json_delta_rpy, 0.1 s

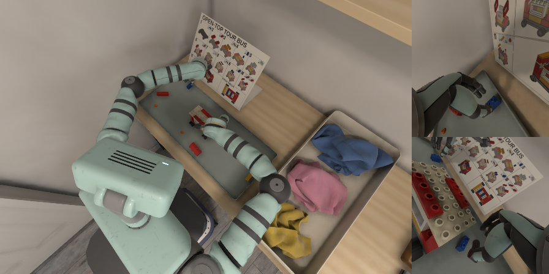R 532 112 75, 0 0 -100, 96 29 0, 14, tips 14 21 90, 14 59 92, 5 37 62. L 609 436 53, 0 0 -100, 7 -100 0, 25, tips 13 -21 105, 20 -58 105, 5 -59 105. Base. Camera 227 -146 897, 24 31 -92, 72 -69 -4

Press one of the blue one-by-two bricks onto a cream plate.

{"right": {"position": {"x": 0.2, "y": -0.5, "z": -6.4}, "rotation": {"roll": -0.1, "pitch": 0.1, "yaw": 0.9}}}
